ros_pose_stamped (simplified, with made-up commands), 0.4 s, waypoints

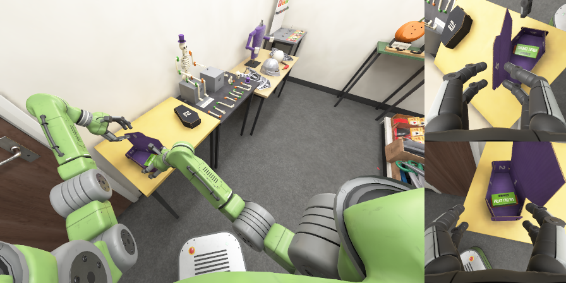R 482 198 924, 39 59 -71, 84 -54 1, 108, tips 19 -62 146, 18 62 147, -18 62 147, -18 -62 146. L 616 320 1011, 26 -48 -84, -90 19 -39, 29, tips 18 23 147, 18 -22 147, -18 -22 146, -18 22 146. Base. Camera 109 -9 1509, 61 -10 -79, -16 -99 0
right_pose: {position: {x: 0.4816, y: 0.1983, z: 0.9236}, orientation: {x: -0.811, y: -0.444, z: -0.337, w: 0.181}}
right_gripper: {position: 0.1076}
right_thumb: {thumb_x: 0.0190, thumb_y: -0.0618, thumb_z: 0.1462}
right_index: {index_x: 0.0184, index_y: 0.0618, index_z: 0.1469}
right_middle: {middle_x: -0.0184, middle_y: 0.0618, middle_z: 0.1466}
right_ring: {ring_x: -0.0184, ring_y: -0.0623, ring_z: 0.1464}
left_pose: {position: {x: 0.6157, y: 0.3200, z: 1.0111}, orientation: {x: 0.571, y: -0.770, z: 0.282, w: 0.037}}
left_gripper: {position: 0.0291}
left_thumb: {thumb_x: 0.0185, thumb_y: 0.0227, thumb_z: 0.1468}
left_index: {index_x: 0.0184, index_y: -0.0224, index_z: 0.1465}
left_middle: {middle_x: -0.0184, middle_y: -0.0224, middle_z: 0.1464}
left_ring: {ring_x: -0.0184, ring_y: 0.0224, ring_z: 0.1465}
base: {forward: 0.0000, left: 0.0000, turn_left: 0.000}

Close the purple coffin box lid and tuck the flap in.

right_pose: {position: {x: 0.4985, y: 0.1731, z: 0.8785}, orientation: {x: -0.811, y: -0.444, z: -0.335, w: 0.181}}
right_gripper: {position: 0.1080}
right_thumb: {thumb_x: 0.0189, thumb_y: -0.0619, thumb_z: 0.1462}
right_index: {index_x: 0.0184, index_y: 0.0622, index_z: 0.1468}
right_middle: {middle_x: -0.0184, middle_y: 0.0622, middle_z: 0.1465}
right_ring: {ring_x: -0.0184, ring_y: -0.0622, ring_z: 0.1463}
left_pose: {position: {x: 0.6152, y: 0.3183, z: 1.0081}, orientation: {x: 0.571, y: -0.770, z: 0.282, w: 0.036}}
left_gripper: {position: 0.0290}
left_thumb: {thumb_x: 0.0185, thumb_y: 0.0228, thumb_z: 0.1468}
left_index: {index_x: 0.0184, index_y: -0.0228, index_z: 0.1465}
left_middle: {middle_x: -0.0184, middle_y: -0.0221, middle_z: 0.1466}
left_ring: {ring_x: -0.0184, ring_y: 0.0221, ring_z: 0.1466}
